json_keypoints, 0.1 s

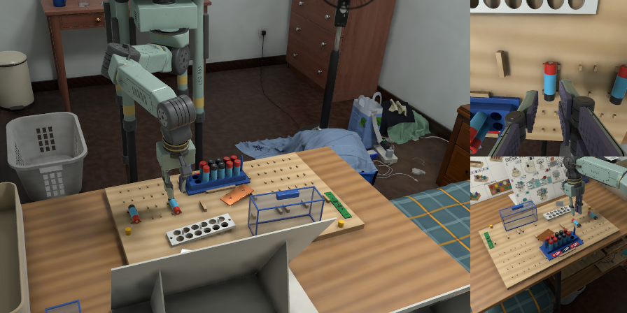R 812 -128 99, -20 2 -98, 8 -100 -4, 23. Base. Camera 1818 -360 833, -79 31 -53, 34 94 4
{"arm": {"points": [836.0, -129.9, 216.7, 810.2, -105.9, 99.9, 813.7, -149.1, 98.3]}, "base": [0.0, 0.0, 0.000]}

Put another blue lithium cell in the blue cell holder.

{"arm": {"points": [850.4, -125.5, 189.2, 818.8, -105.2, 73.2, 821.1, -148.5, 73.1]}}
